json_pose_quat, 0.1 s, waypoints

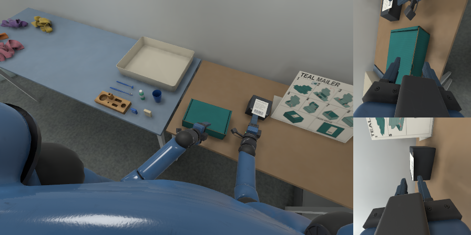R 612 -324 883, 97 -22 -10, -14 -16 -98, 30. L 469 -60 910, 61 -43 -66, -70 10 -71, 62. Base. Camera 94 14 1671, 48 11 -87, 22 -98 0
{"right": {"position": [0.612, -0.324, 0.883], "rotation": [0.368, -0.515, 0.535, -0.559], "gripper": 0.030}, "left": {"position": [0.469, -0.060, 0.910], "rotation": [0.126, -0.547, 0.730, -0.390], "gripper": 0.062}, "base": [0.000, 0.000, 0.000]}

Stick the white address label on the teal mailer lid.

{"right": {"position": [0.614, -0.332, 0.879], "rotation": [0.396, -0.477, 0.553, -0.557]}, "left": {"position": [0.468, -0.060, 0.909], "rotation": [0.128, -0.542, 0.731, -0.394]}, "base": [0.000, -0.001, 0.000]}
